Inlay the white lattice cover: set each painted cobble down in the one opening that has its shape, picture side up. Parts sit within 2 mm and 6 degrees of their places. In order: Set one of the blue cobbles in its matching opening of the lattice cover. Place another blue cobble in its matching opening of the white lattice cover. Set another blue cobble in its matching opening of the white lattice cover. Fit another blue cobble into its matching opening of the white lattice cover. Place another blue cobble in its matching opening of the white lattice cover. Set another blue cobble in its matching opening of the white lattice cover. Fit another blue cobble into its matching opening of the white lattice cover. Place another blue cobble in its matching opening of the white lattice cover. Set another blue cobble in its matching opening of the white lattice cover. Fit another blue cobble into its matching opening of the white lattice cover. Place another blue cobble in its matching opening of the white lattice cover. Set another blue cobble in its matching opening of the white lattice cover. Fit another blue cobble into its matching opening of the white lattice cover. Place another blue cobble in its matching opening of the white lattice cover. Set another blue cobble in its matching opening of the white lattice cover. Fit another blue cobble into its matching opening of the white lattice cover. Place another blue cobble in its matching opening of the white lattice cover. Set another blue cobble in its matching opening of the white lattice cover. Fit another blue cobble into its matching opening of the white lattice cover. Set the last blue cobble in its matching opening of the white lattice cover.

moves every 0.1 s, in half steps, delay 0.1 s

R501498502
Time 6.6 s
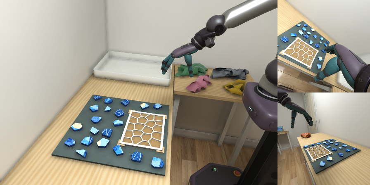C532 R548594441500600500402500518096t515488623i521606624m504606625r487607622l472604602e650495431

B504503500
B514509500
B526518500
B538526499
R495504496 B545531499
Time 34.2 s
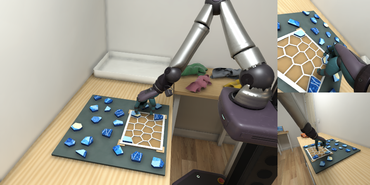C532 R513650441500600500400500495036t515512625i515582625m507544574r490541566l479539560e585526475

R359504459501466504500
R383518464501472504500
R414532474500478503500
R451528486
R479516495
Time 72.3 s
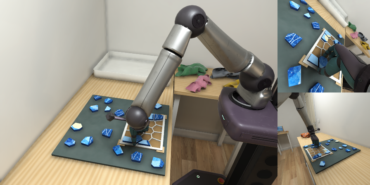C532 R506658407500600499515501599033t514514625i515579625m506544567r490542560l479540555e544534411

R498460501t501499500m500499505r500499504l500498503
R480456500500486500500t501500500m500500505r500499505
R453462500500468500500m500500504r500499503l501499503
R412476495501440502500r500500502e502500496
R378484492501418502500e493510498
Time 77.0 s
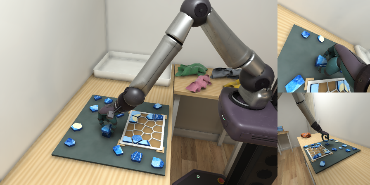C532 R478649413498600502416497553023t515520624i515572625m506544567r490541560l479541554e551526422

R640500564500508500500
R639500565500508500500
R639502565500508497500
R635508563500508497500
R614524551499508498500
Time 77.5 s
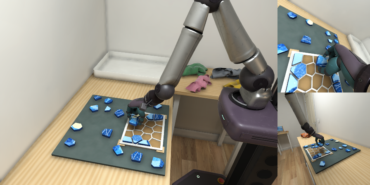C532 R504649426497600502418497558023t515520624i515572625m506544567r490541560l479541554e561516428

R585536539
R550532521
hold
hold
hold
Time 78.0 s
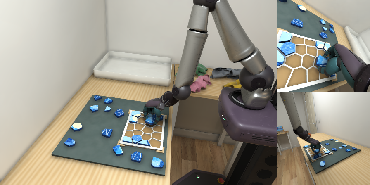C532 R524654435498600501421498561023t515520624i515572625m506544567r490541560l479541554e561518435

hold
R500506503500502500500
R500512503
R501516502
R501516502
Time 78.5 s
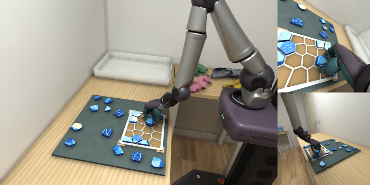C532 R524656435498600501421498562023t515520624i515572625m506544567r490541560l479541554e560519435

hold
hold
R503500500
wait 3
Rt500504499i500496499
Rt500501500i500498500
Rt500499500i500501500
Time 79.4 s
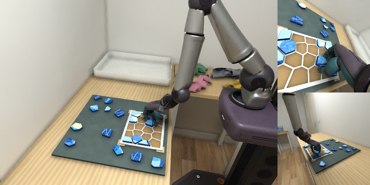C532 R524658435498600501421498562024t515520624i515572625m506544567r490541560l479541554e558521436

R501500502500502500500t500497500i500503500
Rt500495500i500505500
R503496500t500495500i500506500m500499503r500500502l500500502
R503478500t500498500m500499505
R500458503i500502500m500500505e537464493
R482454516501502502500m500500504r500500502l500500502
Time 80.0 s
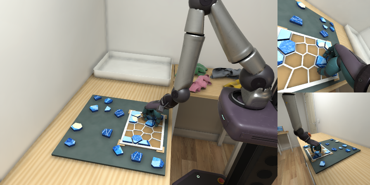C532 R524657435499600502422498562032t515514624i515579626m506543570r490541562l479541556e559520435

R457462536501504502500
R420476563500510500500r500500502
R390484587500514500500r500500502l500499501
R373490600500518500500
R368494604500518500500r500499501e461536504
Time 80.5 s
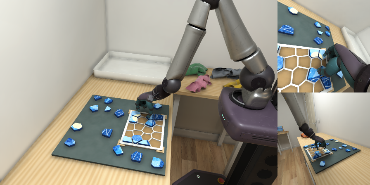C532 R515650442498600502424497565032t515514624i515579626m506543574r490541564l478541558e564516434

R366496605500518500500r500499501l501499501e453548510
R366498605501518502500e452558525
R366500605501518502500
R371506601501518502500
R393520588501516502500
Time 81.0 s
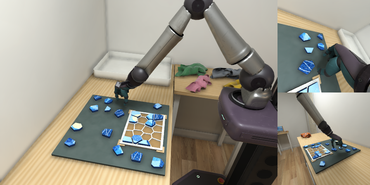C532 R483650467499600502435498576032t515515624i515579626m506543574r490540566l479539559e554526438

R421532565501512502500
R455528537
R482516516
hold
hold
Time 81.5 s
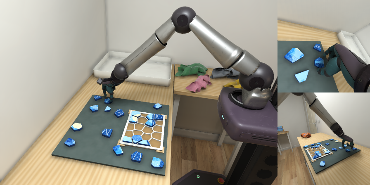C532 R466654480499600503441497581032t515515624i515579626m506543574r490540566l479539559e547540447

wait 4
R502500499
hold
hold
R502508499
R503518498
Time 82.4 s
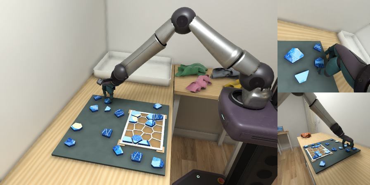C532 R466655480499600503441497581032t515515624i515579626m506543574r490540566l479539559e547541447

R503524498
R502522499
R502514499
hold
hold
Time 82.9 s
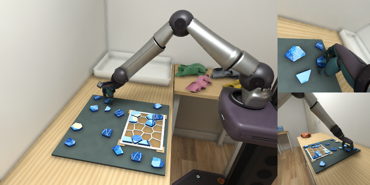C532 R466659479499600503441497581032t515515624i515579626m506543574r490540566l479539559e545543447

hold
Rt500505500i500495500
R501498502
Rt500505500i500494500
R501498502498498501500t500504500i500494500
Rt500504500i500494500
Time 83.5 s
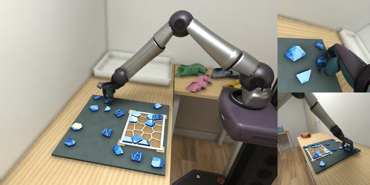C532 R466659479499600503441497581026t515519624i515575626m506543574r490540566l479539559e545544447

R503494500t500501500i500497500
R502472499500500500500t501504499i501495499m500500498r500500498l500500499
R505448496m500500497r500500497l500500497
R517444480500500500500t501507499i501493499m500500497r500500497
R535456457500496500500t500507499m500500497r500500497l501500497
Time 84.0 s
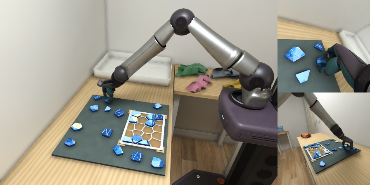C532 R466656479498600502441497580023t515520624i515572626m506543572r490540564l479539558e547541447

R561474421500490500500m500500497l501501498
R583484393500486500500r500501498e524430424
R597490375499484498500
R604496370499482498500
R604498370499482498500
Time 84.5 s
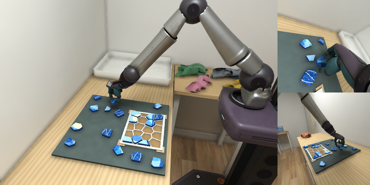C532 R479649462498600502435497576023t515520624i515572626m506543568r490541561l479540555e552527436

R604500370500482500500
R602500369500482500500
R602500369500482500500
R602502369499482498500
R600508375499484498500
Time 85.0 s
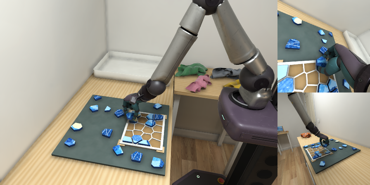C532 R501649434498600502425497566022t515520624i515572626m506543568r490541561l479540555e559517423

R585522396499486498500
R564536421500490500500
R537532456
R517518480
R506504495499498498500
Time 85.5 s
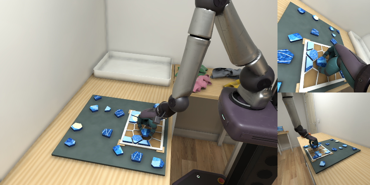C532 R517654412498600502419497559022t515520624i515572626m506543568r490541561l479540555e558519415

hold
hold
R500504503
R500510503500502500500
R501514502
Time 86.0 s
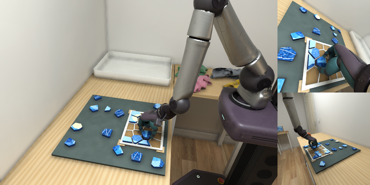C532 R518655412498600502419498558022t515520624i515572626m506543568r490541561l479540555e557519414

R501516502
hold
hold
hold
hold
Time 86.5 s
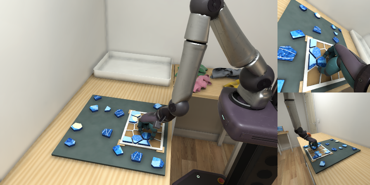C532 R518658412499600502419498559022t515520624i515571626m506543568r490541561l479540555e555521414

hold
R501500502
R502500503
hold
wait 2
Rt501505500i500496499m500501499l500500499
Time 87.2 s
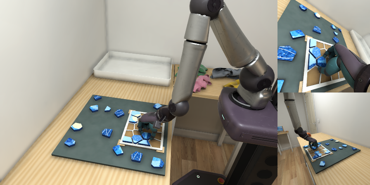C532 R518658412499600502419498559022t515520624i515571626m506543568r490541561l479540555e555521414

Rt500501500i500498500m500500499l500500499
Rt500499500i500501500m500499500l500500501
R501498502t500497500i500503500m500499501l500500501
Rt500496500i500505500
R501498502498498501500t500496500
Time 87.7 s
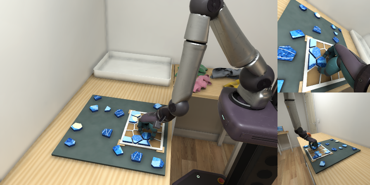C532 R518658412499600502419498559025t515518624i515573626m506543568r490541561l479540555e554522414

Rt500499500i500503500m500500503r500500502l500500502
R503496500m500501504
R503478500m500501504r500500502
R503460500500502500500m500501503r500500502l500500502
R503462500m500500502
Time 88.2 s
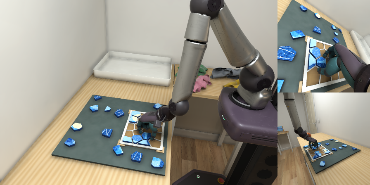C532 R518657412498600501419498558030t515516624i515578626m506543572r490541563l478540557e555521415

Rr500500502
R501494502
Rr500499502l501499501
hold
R498496501t500499500i500501500
